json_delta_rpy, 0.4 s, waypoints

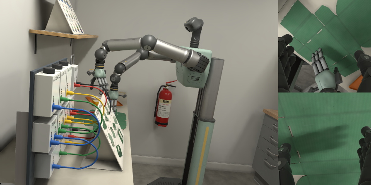R 598 50 916, 1 0 -100, 1 100 0, 126, tips 0 -75 145, 23 74 147, 0 74 147, -23 74 147. L 703 178 1082, -1 0 -100, 67 -74 0, 116, tips 0 68 145, 23 -66 147, 0 -66 147, -23 -66 147. Base. Camera 579 1816 1451, -9 -97 -21, -99 6 13

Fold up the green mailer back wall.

{"right": {"position": {"x": 0.0, "y": 0.0, "z": -15.0}, "rotation": {"roll": 0.6, "pitch": 0.5, "yaw": 0.0}, "index": {"index_x": 0.0, "index_y": -0.1, "index_z": 0.0}, "middle": {"middle_x": 0.0, "middle_y": -0.1, "middle_z": 0.0}, "ring": {"ring_x": 0.0, "ring_y": -0.1, "ring_z": 0.0}}, "left": {"position": {"x": -0.6, "y": -0.8, "z": -0.5}, "rotation": {"roll": 0.1, "pitch": 0.0, "yaw": 0.0}, "thumb": {"thumb_x": 0.0, "thumb_y": 0.4, "thumb_z": 0.0}, "index": {"index_x": 0.0, "index_y": 0.2, "index_z": -0.4}, "middle": {"middle_x": 0.0, "middle_y": 0.2, "middle_z": -0.4}, "ring": {"ring_x": 0.0, "ring_y": 0.2, "ring_z": -0.4}}, "base": {"forward": 0.1, "left": 0.4, "turn_left": 0.0}}
